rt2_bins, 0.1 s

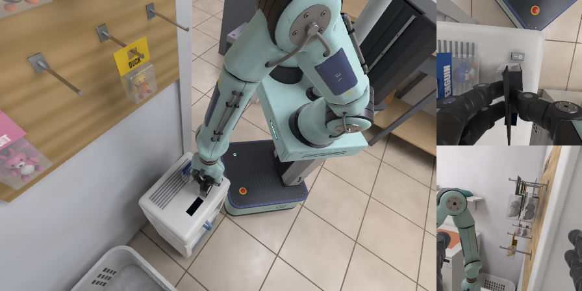R 378 -142 1424, 55 83 -7, 83 -55 8, 152, tips 0 -92 177, 15 90 178, -15 90 178. L 456 254 787, 0 0 -100, -80 59 0, 0, tips 0 9 176, 15 -10 178, -15 -10 178. Camera 540 574 1553, -17 -52 -84, -98 15 11

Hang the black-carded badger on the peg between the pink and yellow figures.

0 128 128 128 128 128 128 0 128 128 128 128 128 128 128 128 128 133 132 129 128 128 138 255 128 128 128 128 128 128 128 128 128
